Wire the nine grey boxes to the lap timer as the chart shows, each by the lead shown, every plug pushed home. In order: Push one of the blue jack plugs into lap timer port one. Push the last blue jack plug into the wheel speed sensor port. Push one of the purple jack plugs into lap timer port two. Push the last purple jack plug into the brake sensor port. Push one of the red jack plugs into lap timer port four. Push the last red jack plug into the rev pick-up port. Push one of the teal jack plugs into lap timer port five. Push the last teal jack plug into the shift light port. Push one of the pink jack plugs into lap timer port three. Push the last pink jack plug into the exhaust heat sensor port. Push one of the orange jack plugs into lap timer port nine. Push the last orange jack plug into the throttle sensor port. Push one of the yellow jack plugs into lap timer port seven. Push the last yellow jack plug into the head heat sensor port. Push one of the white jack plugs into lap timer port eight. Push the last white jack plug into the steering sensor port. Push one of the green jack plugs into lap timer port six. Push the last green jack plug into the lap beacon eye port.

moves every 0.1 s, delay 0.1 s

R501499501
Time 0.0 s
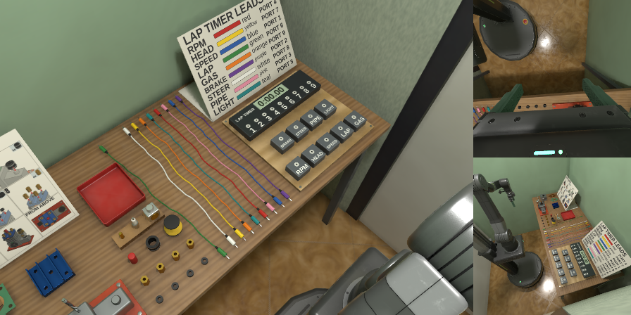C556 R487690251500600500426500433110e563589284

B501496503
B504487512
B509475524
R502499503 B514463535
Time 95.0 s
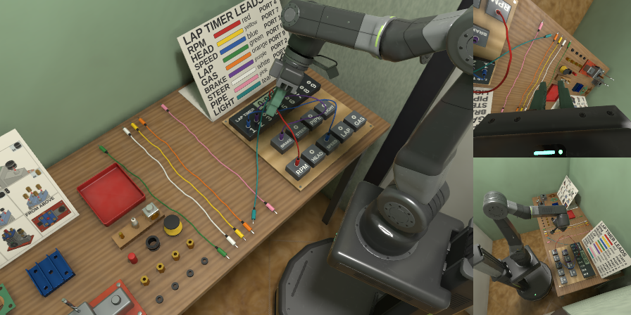C556 R523681402461584462482453414020e594585361

R489514450481523486500
R489522454480522483500
R491531463481521480500
R494538473482521478500
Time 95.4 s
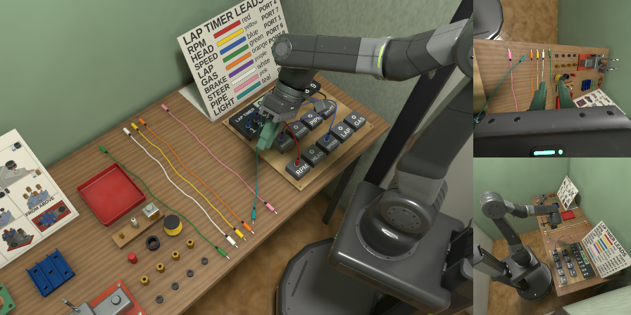C556 R519689381465580451443441443020e595585357

R496542482482521477500
R498544490484521477500
R499547495486521476500
R500550498486520476500
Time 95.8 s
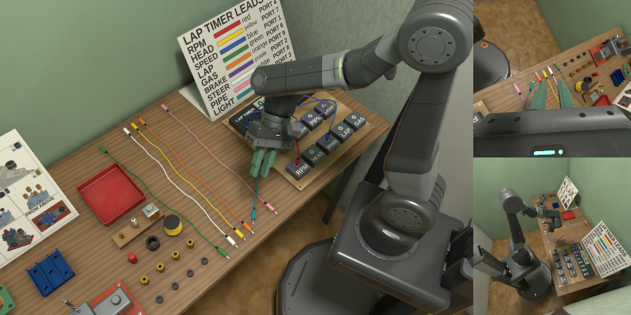C556 R517708374476577441411458481020e577589367

R500554499488517477500
R501556500490513479500
R501552500492507484500
R501544500494502490500
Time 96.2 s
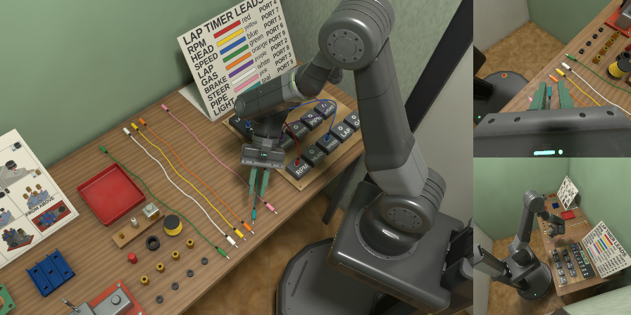C556 R517732373487572432401490508020e553602382

R501533499496500494500
R501523499498500496500
R501512500499500498500
R501503500
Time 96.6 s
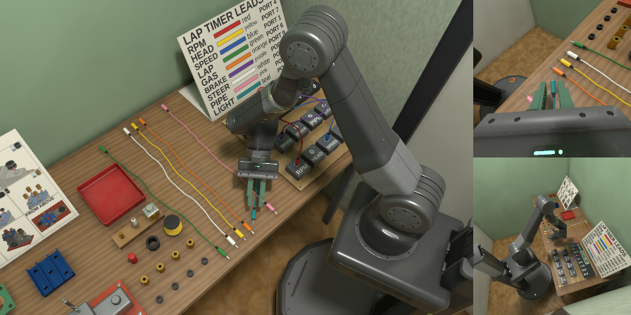C556 R517746373493569428400500509020e539615391

hold
hold
R499507498
R499515495
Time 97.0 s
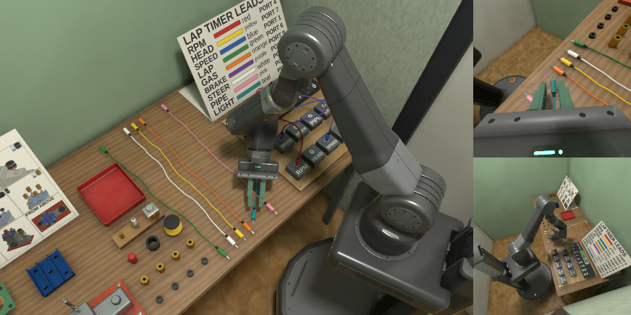C556 R517746373493569428400500509020e538616392

R499517494
R500515495
R500511496
R501507497
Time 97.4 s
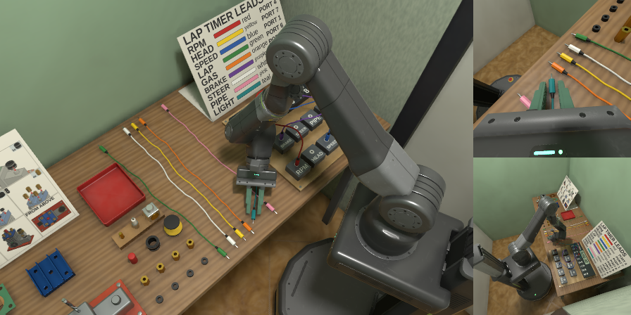C556 R517754371493569428400500509020e533622393

R501503498
R501501499
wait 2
R501501499500501500480
hold
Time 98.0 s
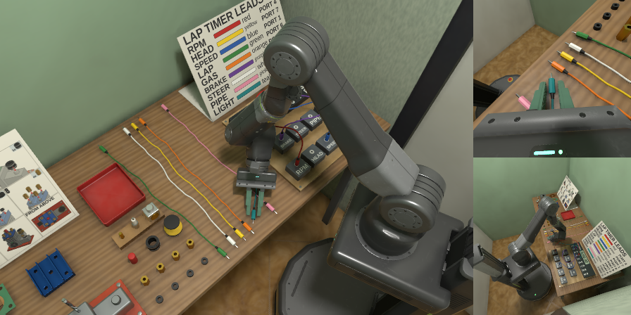C556 R517755371493569427400500509020e532623394

hold
hold
hold
hold
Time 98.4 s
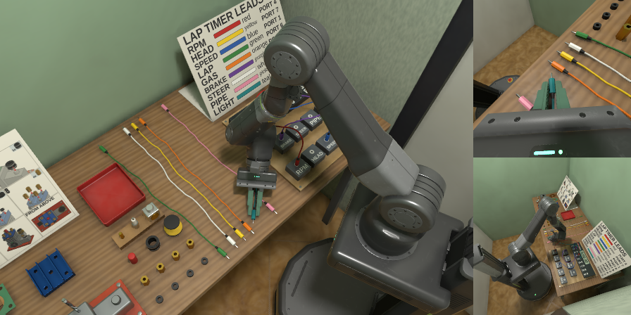C556 R517755371493568427400500510011e532623394

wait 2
R500490498501500502500
R500476499503499505500
R501461499505498510500
R501451500507497515500
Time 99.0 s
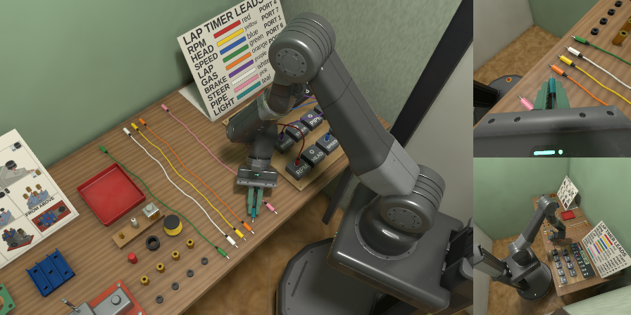C556 R516750371491570429400496509011e536618392

R503442503511496522500
R507438508514495528500
R514442518517496530500
R521449529520500529500
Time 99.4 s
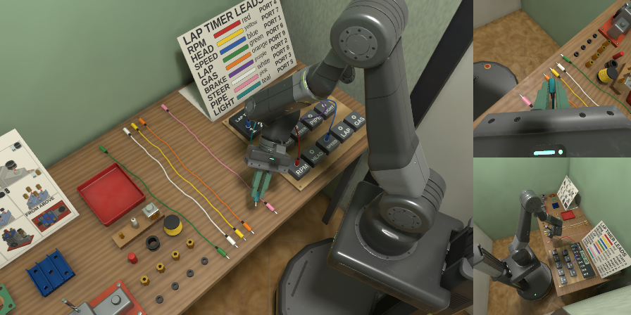C556 R518725373471574440407463500011e562596378

R528462540522504526500
R534475547524506522500
R536485551526506517500
R536491552528507512500
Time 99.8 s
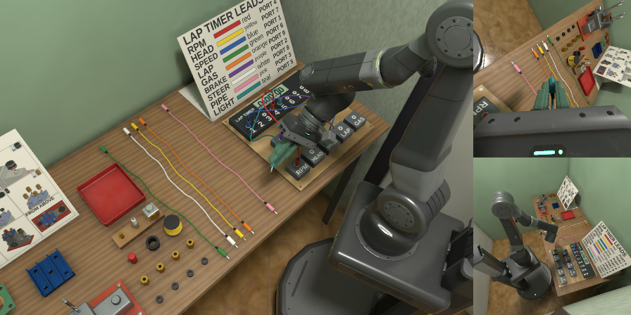C556 R530708389439572467429432485011e591586366

R536495553529506508500
R537496553531505505500
R537495554532503501500
R537495554532502497500
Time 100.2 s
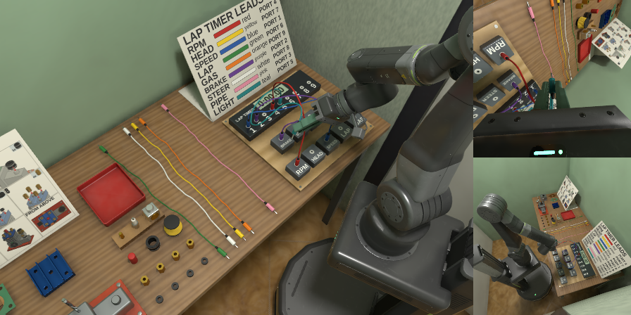C556 R546704413426568504437434459011e600585361

R537495554531501494500
R537495554530501491500
R537497554528500489500
R536501554524499487500
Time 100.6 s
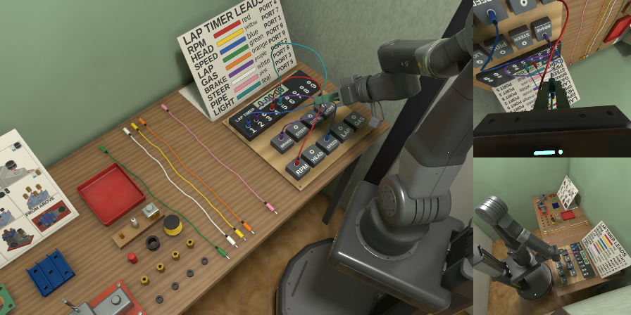C556 R563701437432563537433465435011e602585364

R533512554519498487500
R529525550514497487500
R520542539507495488500
R509554527501494489500
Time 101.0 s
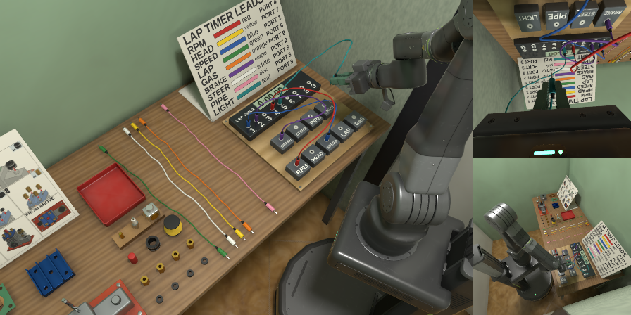C556 R578706460442562553432499427011e606588381

R500555516497495493500
R496548507494496497500
R496537502494498499500
R497526501495499500500
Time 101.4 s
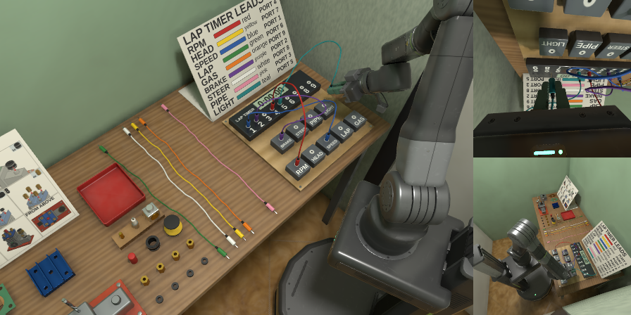C556 R580729468445569547438504421011e607600407

R498513500
R499504499
hold
hold
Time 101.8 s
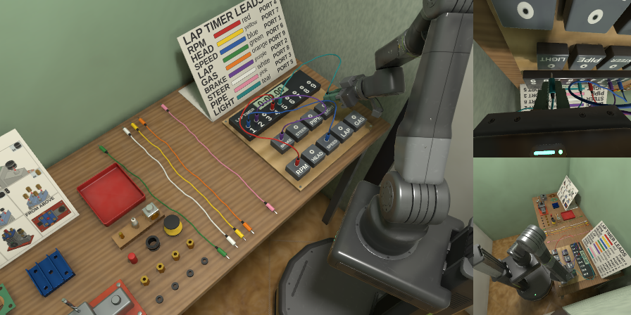C556 R579736469444571543439500421011e607605414

hold
R500500499
R501502499
R501504499
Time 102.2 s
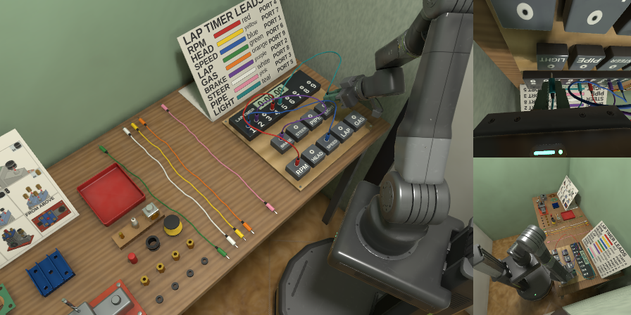C556 R579736469444571543439500421011e607605414

R500505499
R500505498
R500505498
R500505499
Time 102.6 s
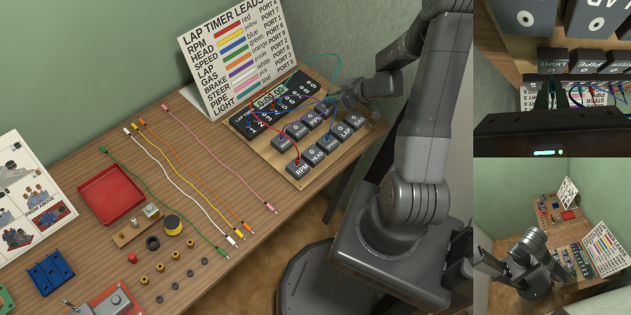C556 R579739469444571543439500421011e608606417

R499505500
R499505499
R500505499
R500506499
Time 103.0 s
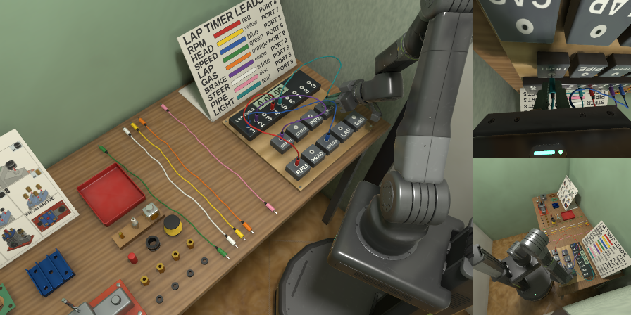C556 R579741469444571543439500421011e608608419

R500507499
R500507499
R499508499
R500507499
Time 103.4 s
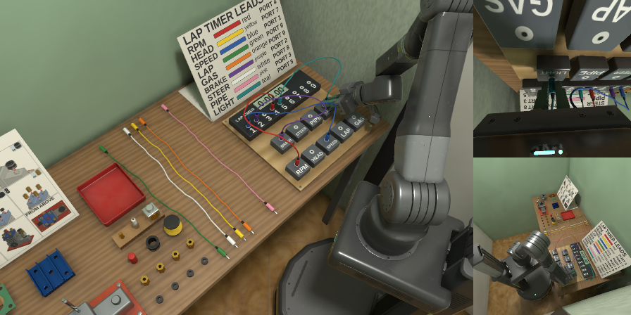C556 R579743469444570543439500421011e609610421

hold
R500504499
R500502499
hold
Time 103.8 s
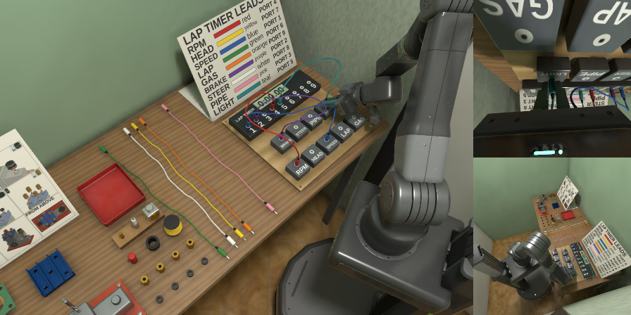C556 R579743469443570544439500421011e610610421

hold
hold
hold
R500499499500500500500
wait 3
R500500499500500500514
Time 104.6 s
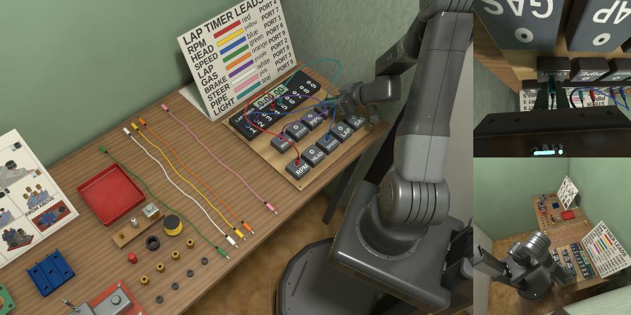C556 R579743469444570543439500421011e609610421

R500500499500500500509
hold
hold
hold
